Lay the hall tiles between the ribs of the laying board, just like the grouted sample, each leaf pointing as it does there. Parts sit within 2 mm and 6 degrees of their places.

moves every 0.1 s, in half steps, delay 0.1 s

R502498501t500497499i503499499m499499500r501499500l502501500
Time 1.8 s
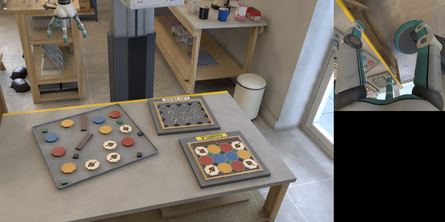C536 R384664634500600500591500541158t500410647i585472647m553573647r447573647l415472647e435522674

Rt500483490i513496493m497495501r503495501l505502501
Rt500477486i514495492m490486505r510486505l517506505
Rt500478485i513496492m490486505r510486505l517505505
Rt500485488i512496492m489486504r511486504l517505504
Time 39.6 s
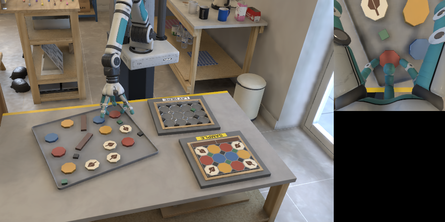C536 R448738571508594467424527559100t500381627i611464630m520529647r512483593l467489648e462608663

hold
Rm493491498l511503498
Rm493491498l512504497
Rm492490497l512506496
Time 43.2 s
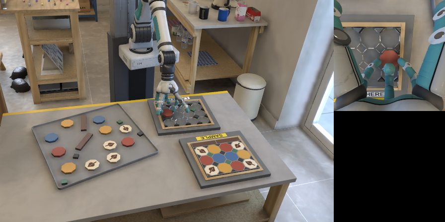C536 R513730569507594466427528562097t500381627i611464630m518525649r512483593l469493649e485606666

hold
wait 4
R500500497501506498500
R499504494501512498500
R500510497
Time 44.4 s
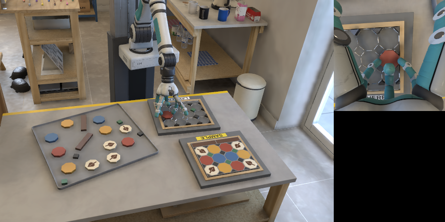C536 R513733569506594466431528567097t500381627i611464630m518525649r512483593l469493649e485608664

hold
R499498502
hold
Rm505507501l492498501
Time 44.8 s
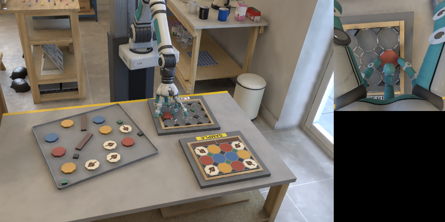C536 R513733569505594466431528567097t500381627i611464630m518525649r512483593l469493649e486608664

Rm506508500l491497500
hold
Rm505506499l493496499
Rm502502498l498497498
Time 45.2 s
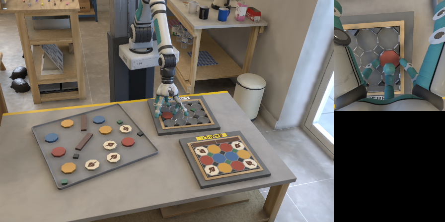C536 R513733569505594466431528567103t500381627i611464630m523532650r512483593l462491649e486608664

Rm500500498
Rl501498498
Rm500500499
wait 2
R499486502
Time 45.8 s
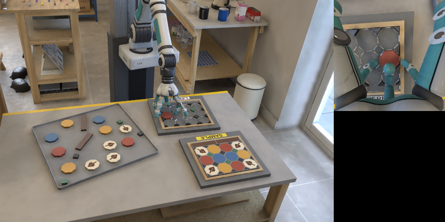C536 R513733569505594466431528567104t500381627i611464630m524533647r512483593l462488647e486608664

R496474499
R478476485500504500500
R458486466500510500500
R434492445497516500500
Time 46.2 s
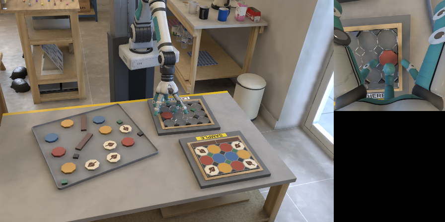C536 R511730567505594466432528567104t500381627i611464630m524533647r512483593l462488647e485607665

R416494429497520500500
R406496422497520500500
R405496421494520501500
R405496421494518501500
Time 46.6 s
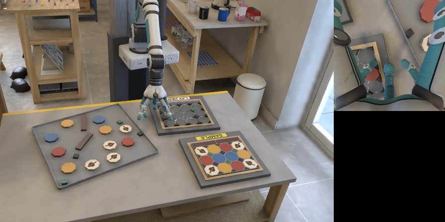C536 R494729552500594465442529576104t500381627i611464630m524533647r512483593l462488647e480611657

R405498421496518502500
R405498421496518502500
R407498420496516502500
R409500424496516502500
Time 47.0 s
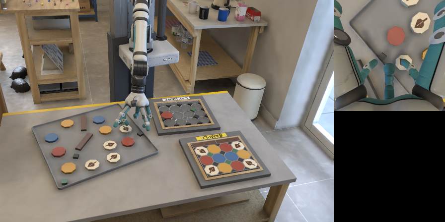C536 R473729534495593463453531582104t500381627i611464630m524533647r512483593l462488647e474619646

R414506428496514502500
R430512441496510502500
R447518455496508502500
R466518472497506500500
